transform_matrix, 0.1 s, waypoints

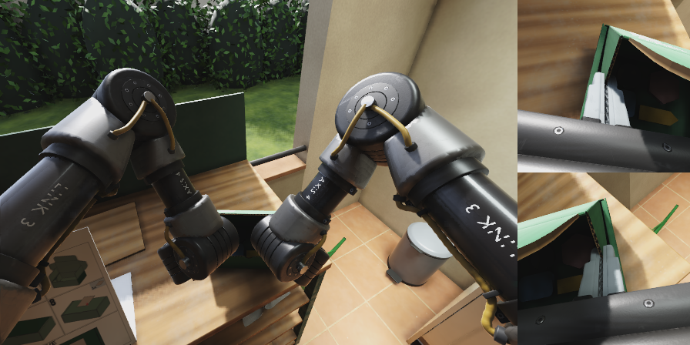R 518 -60 993, 75 2 -66, 1 -100 -2, 2. L 509 160 991, 75 3 -67, 6 -100 3, 2. Base. Head 3 39. Camera 135 5 1512, 78 4 -63, 5 -100 0
right matrix: 0.663 0.009 0.749 0.518 -0.013 -1.000 0.023 -0.060 0.749 -0.025 -0.663 0.993; gripper: 0.002
left matrix: 0.663 0.064 0.746 0.509 0.062 -0.998 0.031 0.160 0.746 0.026 -0.665 0.991; gripper: 0.002
base: 0.000 0.000 0.000
head: 0.050 0.680

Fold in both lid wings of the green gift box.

right matrix: 0.677 0.012 0.736 0.518 -0.008 -1.000 0.024 -0.060 0.736 -0.022 -0.676 0.991; gripper: 0.015
left matrix: 0.674 0.069 0.736 0.510 0.062 -0.997 0.036 0.159 0.736 0.021 -0.677 0.991; gripper: 0.000
base: 0.000 0.000 -0.001
head: 0.033 0.680
